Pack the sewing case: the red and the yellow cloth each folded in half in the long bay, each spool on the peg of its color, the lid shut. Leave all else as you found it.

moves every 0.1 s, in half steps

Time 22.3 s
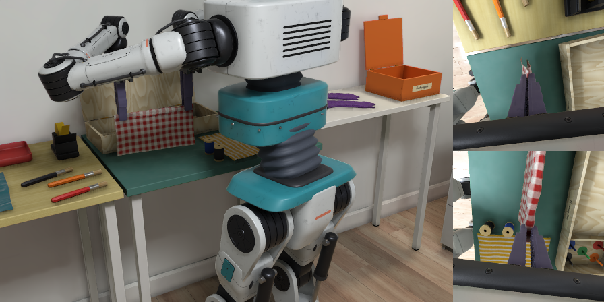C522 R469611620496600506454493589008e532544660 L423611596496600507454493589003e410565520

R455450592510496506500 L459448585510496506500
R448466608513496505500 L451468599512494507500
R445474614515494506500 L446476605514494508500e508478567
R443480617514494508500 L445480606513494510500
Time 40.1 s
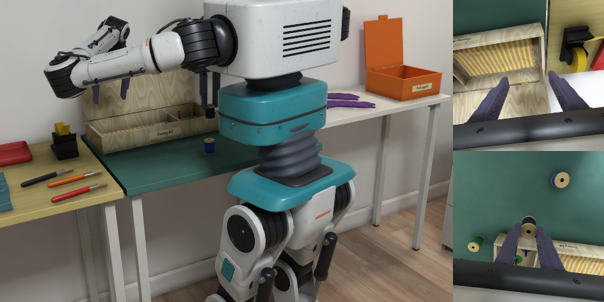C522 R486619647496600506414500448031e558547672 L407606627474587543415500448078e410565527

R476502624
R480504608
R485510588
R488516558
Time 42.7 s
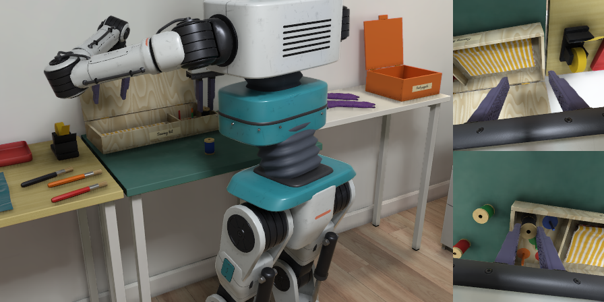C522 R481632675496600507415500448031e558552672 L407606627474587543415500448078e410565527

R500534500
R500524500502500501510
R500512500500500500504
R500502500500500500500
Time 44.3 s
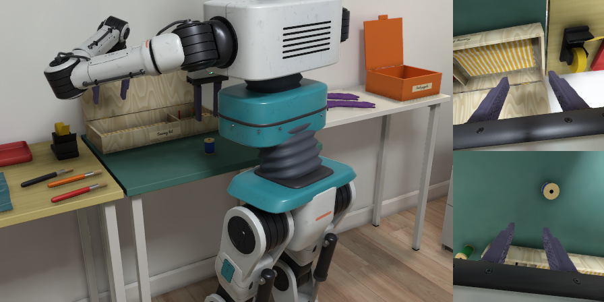C522 R485626631495600508415500448055e550549670 L407606628474587543415500448078e410566527

R510512393
R509526415
R505526446
R504522468
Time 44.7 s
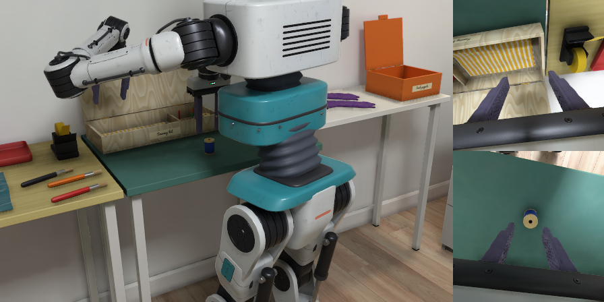C522 R486631615496600508414500448055e540553665 L407607627474587542415500448078e410565527

R502512485
R499504497
hold
hold
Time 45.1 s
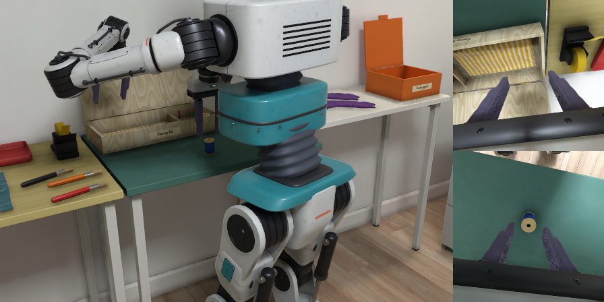C522 R486632614496600507415500448055e539554664 L407606627474587543415500448078e410565527

R500514500
R500530500
R500536500
R500532500500500500469
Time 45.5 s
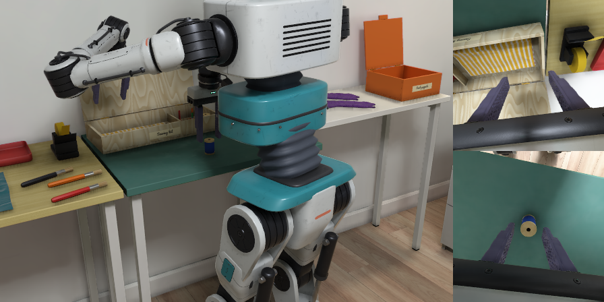C522 R486638614496600507414500448055e539557664 L407606627474587543415500448078e410565527

R500518500
hold
R500500500
hold
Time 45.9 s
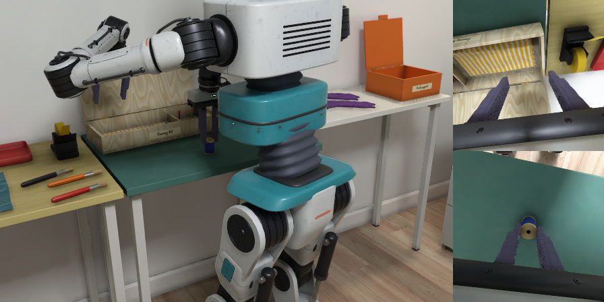C522 R486639614496600507414500448031e539558664 L407606627474587543415500448078e410565527

hold
R500498500
R500488500
R499470502500500500490
R497444505
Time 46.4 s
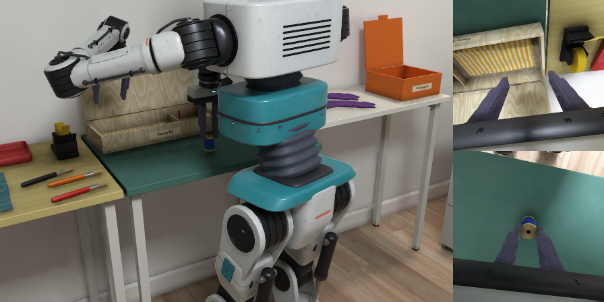C522 R486635614496600507414500448031e539556664 L407606627474587543415500448078e410565527

R497424510
R493424524
R487436543
R476462571500500500500
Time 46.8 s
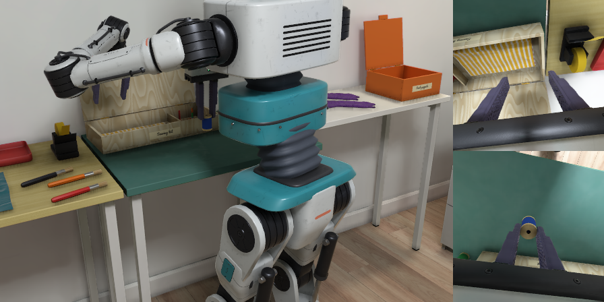C522 R484620621496600507415500448031e542548666 L407606627474587543415500448078e410565527

R468486594
R463500610
R462502616
R464504617
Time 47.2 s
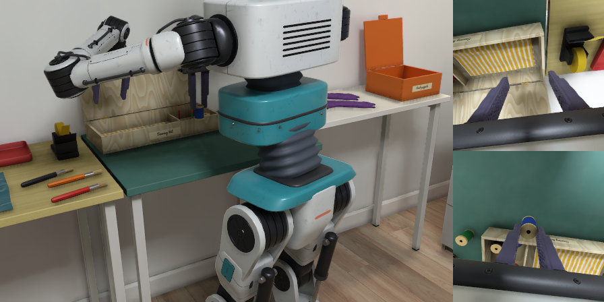C522 R476619645496600507415500448031e548547669 L407606627474587543415500448078e410565527

R463504615
R467508599
R475510578
R482514552
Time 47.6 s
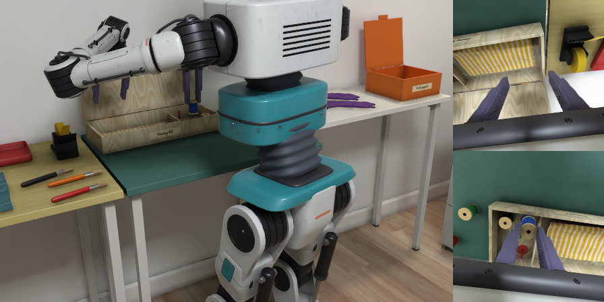C522 R471621664496600506414500448031e548548669 L407606627474587543415500448078e410565527

R489518528
R496514511
hold
R500500500
hold
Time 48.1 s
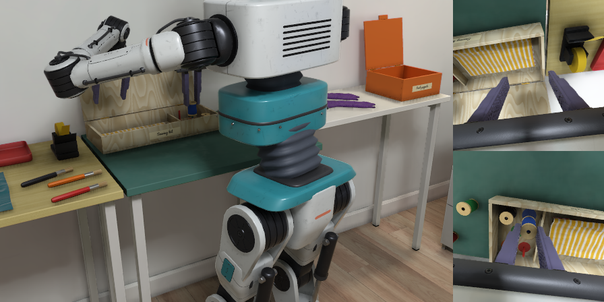C522 R469623667496600507415500448031e547549668 L407606627474587543415500448078e410565527

hold
R498502499
R498506499
R498510499
R500512500
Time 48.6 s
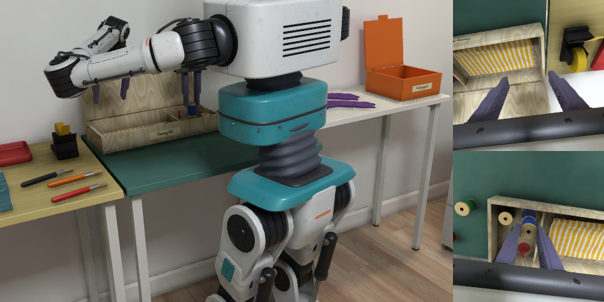C522 R469624667496600507415500448031e547550668 L407606627474587543415500448078e410565527

R500512500
R500510500
R500510500
R500508500
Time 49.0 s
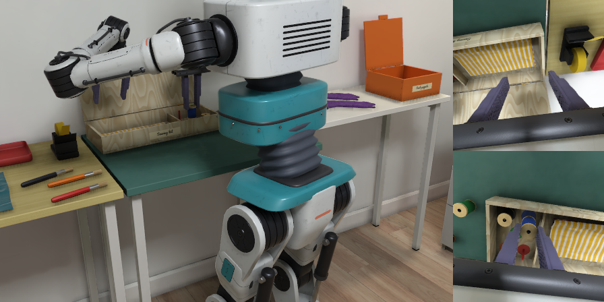C522 R469627667496600507415500448031e546551668 L407606627474587543415500448078e410565527

hold
hold
R500502500
R500508500
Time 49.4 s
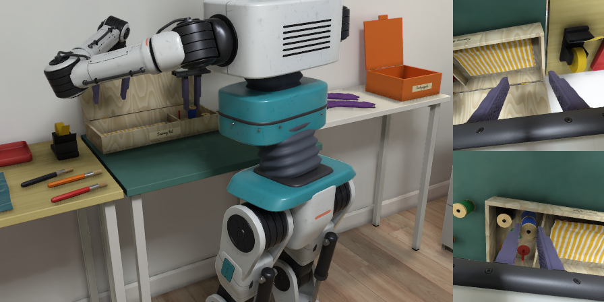C522 R469628667496600507415500448031e546552668 L407606627474587543415500448078e410565527

R500518500
R500530500
R500538500
R500534500
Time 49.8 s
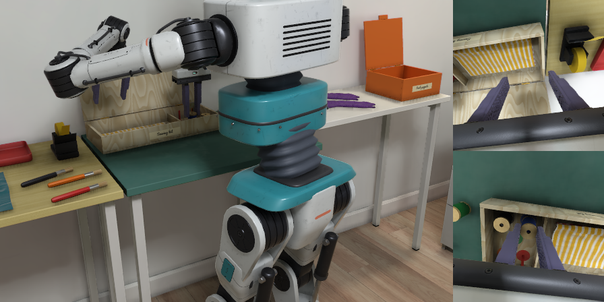C522 R469634667496600507415500448031e546554668 L407606627474587543415500448078e410565527

R500524500500500500510
R500512500500500500505
hold
hold
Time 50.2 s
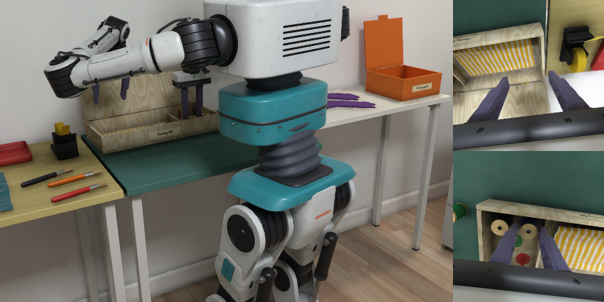C522 R469637667496600507414500448041e546556667 L407606627474587543415500448078e410565527

R500496500
R500486500
R500472500500500500520
R503454504
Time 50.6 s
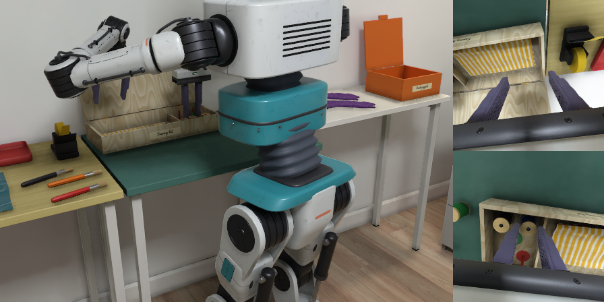C522 R469633667496600507415500448036e546555668 L407606627474587543415500448078e410565527

R508446511502500501500
R521462532503500502500
R536482555505500503500
R552496580507500504500
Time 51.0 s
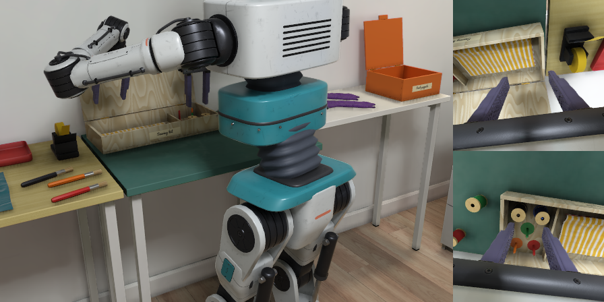C522 R473626674494599510415500448056e552551670 L407606627474587543415500448078e410565527

R563502595509500505500
R569502606509500505500
R571502607509500505500
R572502609510500506500
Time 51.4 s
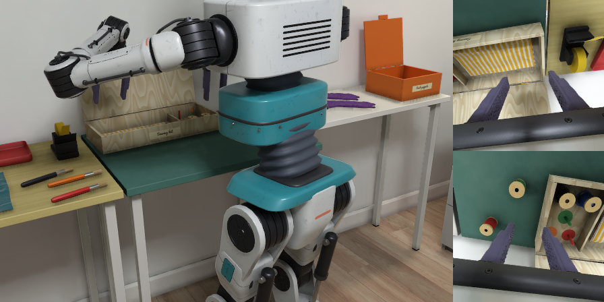C522 R490626699490598517415500448056e568550673 L407606627474587543414500448078e410565527

R569504606510500506500
R561514592507500504500e548502500
R548524573505500503500e531506499
R533526548e516504500
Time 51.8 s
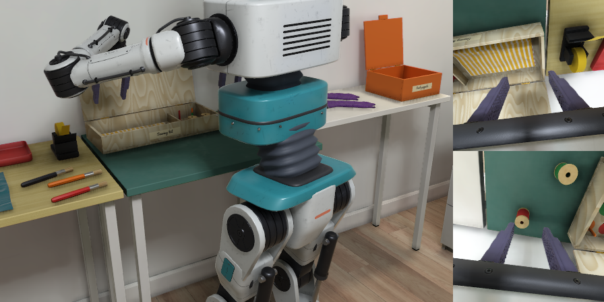C522 R502630717486597521415500448056e579551674 L407606627474587543415500448078e410565527

R518522526e504506500
R508510511
hold
R500500500
